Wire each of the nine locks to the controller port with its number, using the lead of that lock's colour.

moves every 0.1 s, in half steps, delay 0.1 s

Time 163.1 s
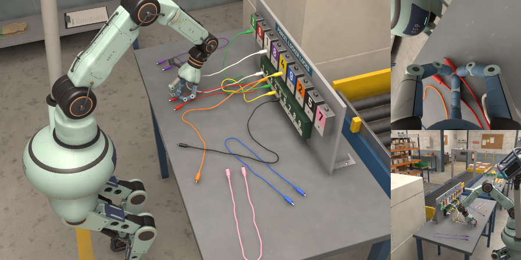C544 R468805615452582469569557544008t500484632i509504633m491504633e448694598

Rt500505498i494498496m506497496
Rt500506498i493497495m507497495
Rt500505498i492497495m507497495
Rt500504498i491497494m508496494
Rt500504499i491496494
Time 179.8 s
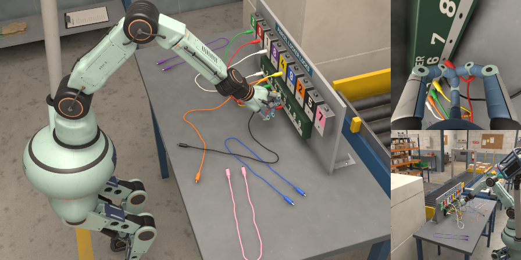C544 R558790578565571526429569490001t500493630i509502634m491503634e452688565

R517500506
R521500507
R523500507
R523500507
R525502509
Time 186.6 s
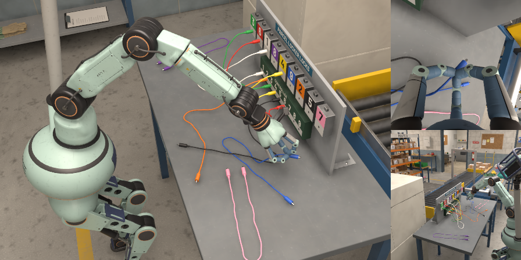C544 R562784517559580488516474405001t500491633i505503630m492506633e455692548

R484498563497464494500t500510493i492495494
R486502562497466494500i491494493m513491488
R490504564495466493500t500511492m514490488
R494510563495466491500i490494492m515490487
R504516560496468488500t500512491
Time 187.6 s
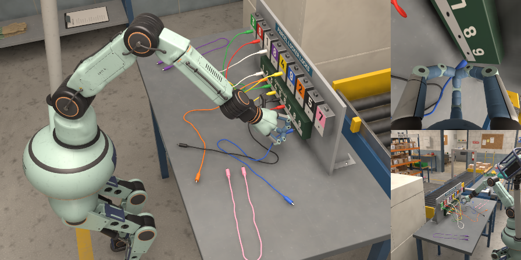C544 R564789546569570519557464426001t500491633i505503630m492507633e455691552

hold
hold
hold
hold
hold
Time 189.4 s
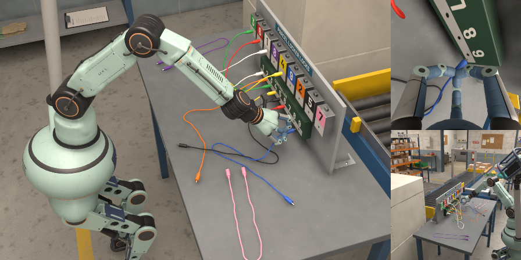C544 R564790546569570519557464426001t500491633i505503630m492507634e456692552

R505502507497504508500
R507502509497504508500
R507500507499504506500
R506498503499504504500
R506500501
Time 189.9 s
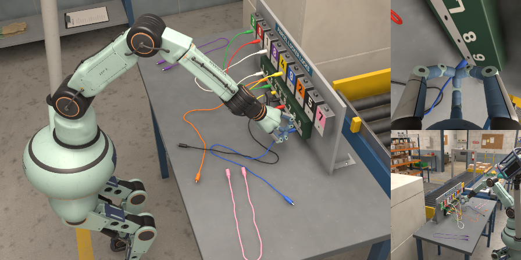C544 R566790548565574516557466425001t500491633i505503630m492507634e456693554

R508500503
R513500504
R515500504
R517500506500500498500
R519498506t500511492i491494493m514490488
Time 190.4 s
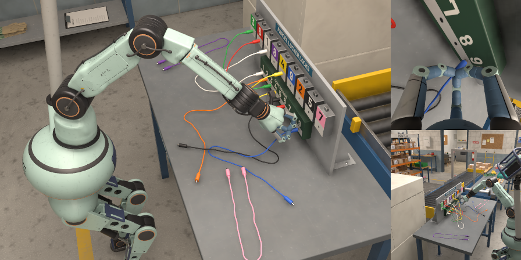C544 R568790549565575515557466425001t500491633i505503630m492506634e458695554

R521500507t500512491i489493491m515489486
R521500507t500514490i488492490m517489485
R523500507502500498500t500514490
R523500507i489493490
hold
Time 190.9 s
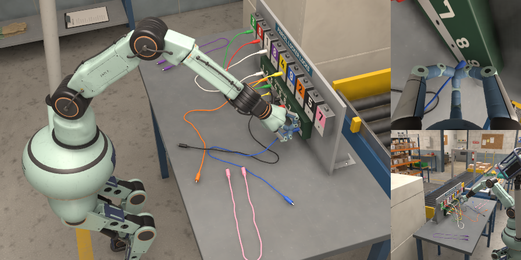C544 R570790549565574516557466425001t500490633i504502630m491505634e459696554

hold
R508500503500502500500t500513491i491494492m516490486
R496500501500502502500t500506495i498499497m509495492
R496498501t500497498i507504501m499501497
R496494501t500494500i510505503m495502499
R492486499t500493500m494502499
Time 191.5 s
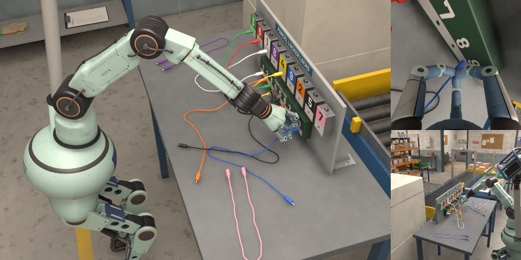C544 R569790549564575516557467424002t500490632i505503630m491506633e458695554

R487480496500502500500i505503502m495502500
R481470494t500498500m498501500
R473462491500502500500
R459464483503506504500
R448468473507510509500t500501500
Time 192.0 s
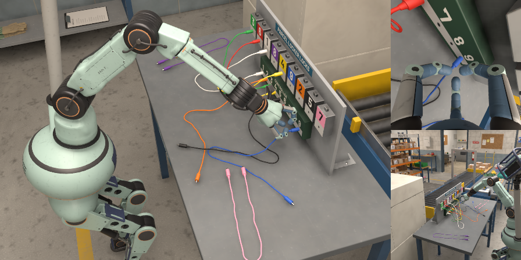C544 R565783548565575515556467424017t500483632i514508633m486508632e453689555

R433472454519516520500
R425480433530524532500
R427492421537528539500
R432504416540530545500
R441514417540530547500
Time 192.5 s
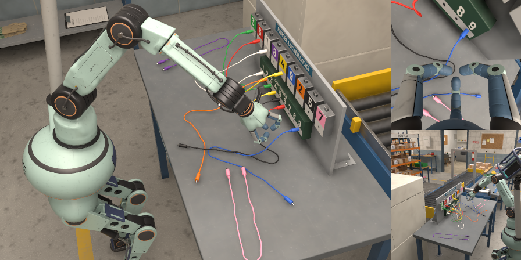C544 R547777534551583521545495411016t500484632i514508633m486508632e445683549

R447522418538528547500
R451532420539526549500
R456540427537524550500
R462550438534520546500
R470554456529514539500
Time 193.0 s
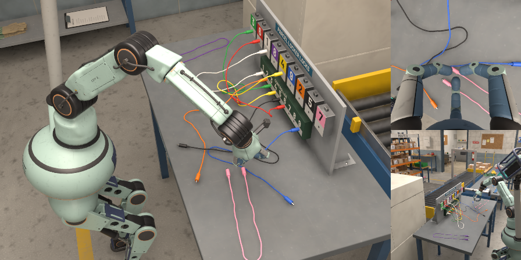C544 R531784513520588544513542410016t500484632i514508633m486508632e452696531

R481556476520508530500
R491550493513502519500
R496528503
R498510502
R500500500
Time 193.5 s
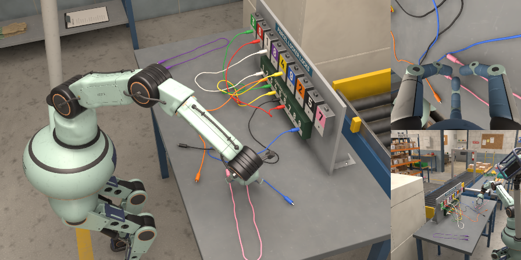C544 R526796508503582557496557418016t500484632i514508633m486508632e459713520

hold
R502502502
R504514518500496500500
R506526531500494500500
R506532531500494502500
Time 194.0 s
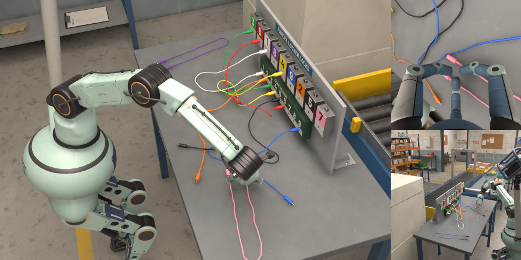C544 R526797509503582557497557418016t500484632i514508633m486508632e460713520

R503530522500494502500
R502524514
R501516508500498500500
R501510504
R500508502
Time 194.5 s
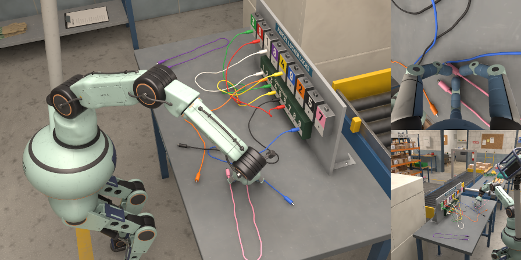C544 R527804515500582557500557418016t500484632i514508633m486508632e462717522

hold
hold
Rt500505501i496498501m504498501
hold
Rt500499500i496498500m504498500
Rt500499500i495498500m500500499
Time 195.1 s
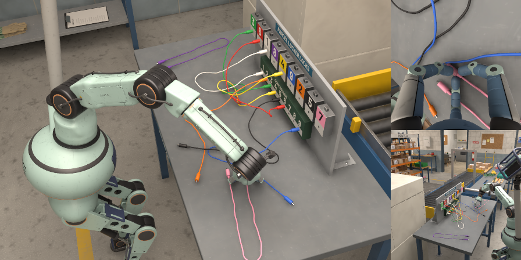C544 R527804515500582557500557418011t500487633i511506633m488507634e462716523

Rt500501499i499500499m502499498
Rt500505498i495498497m506498497
Ri496498496
Rm506497497
Ri495497496
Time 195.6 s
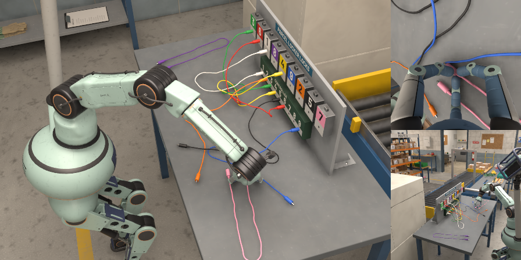C544 R527805515500582557500557418008t500488631i509505633m489506633e463717522

hold
hold
R501474506496506497500
R504444512491516495500
R512426529485534494500t500500501
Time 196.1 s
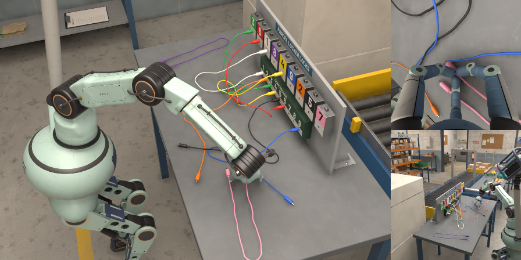C544 R528801515503583556498556417005t500489631i509504632m490505632e462714523

R518428546483550494500t500502499i494498496m505497496
R524438563485558492500t500503499i493497496m506497496
R529456571487562490500i493497495m507497495
R534472576492564487500t500504498i492496494m508496495
R537480582500564484500t500503499i491497494m509496495
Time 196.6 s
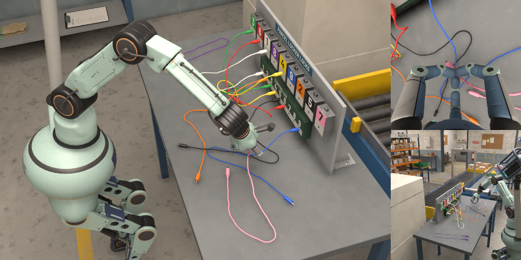C544 R535786530532588536460547421003t500492630i509503632m490504632e450689540

R539488586508560481500t500503498i490496493m510496494
R544496591514558480500t500504498i489496493m510496493
R546504589520554481500t500505498i488495492m511495492
R547512585526548482500i487495491m512495492
R546518575526538486500t500506497i486494490m513494491
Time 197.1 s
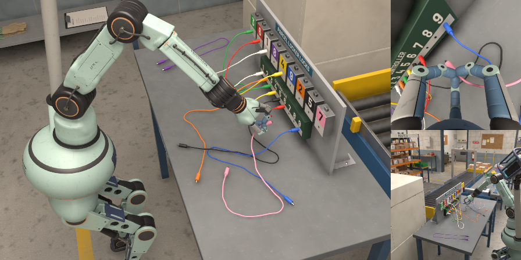C544 R549785556563575520434565462002t500493630i509503633m491504633e445682558

R542522561523528491500t500507496i486494489m514494489
R538524545515516494500i485493488
R532520532508504497500t500508495i484493487m515493488
R518512518504500497500t500506497i486494490m513494491
hold
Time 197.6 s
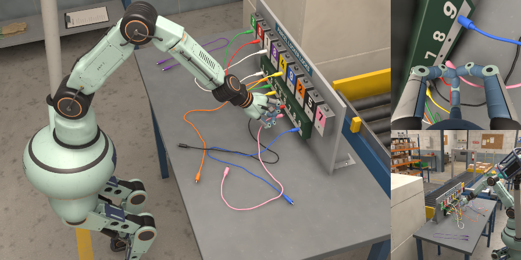C544 R558790567569570520433572480001t500493630i509503633m491504633e452687562

R500498500m513494490
hold
R502500500502500500500
R504500501508502499500
R506500503512506498500
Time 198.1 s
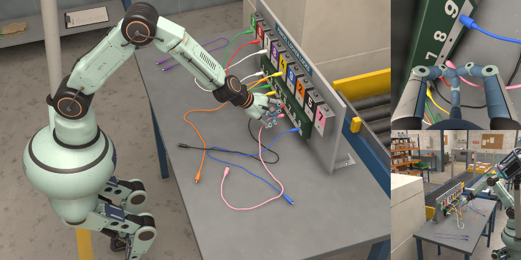C544 R558790567569569521434572481001t500493631i509503634m491504633e452688561

R508502503514506498500
R508502503514504498500
R508500501
R506500503502502500500
R508500503
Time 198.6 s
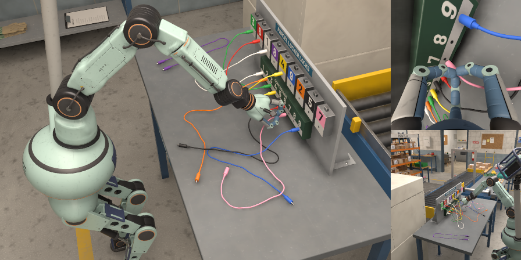C544 R560790568571566525434574491001t500493631i509503634m491504633e453689560

R513500504
R515500504
R517500506
R521500507t500507495i484493487m515493488
R523500507t500508495i483491486m516491487
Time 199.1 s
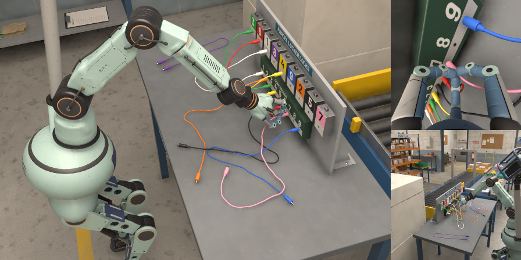C544 R564790569571566525434574491001t500494630i509504634m491505633e455691561

R521500507t500509494i481490484m518490485
R523500507
hold
hold
R510502503500500502500
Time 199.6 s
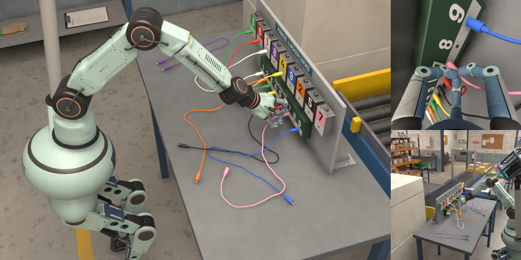C544 R564789569571566525433574491001t500496630i509506634m491507633e456692561

R500502500t500503497i486491489m513491490
R500500500t500494500i497498495m503497495
R500496500500502500500t500489502i504502498m496502499
R498486500t500490503i506504499m495503500
R490478497i506504500m494503500
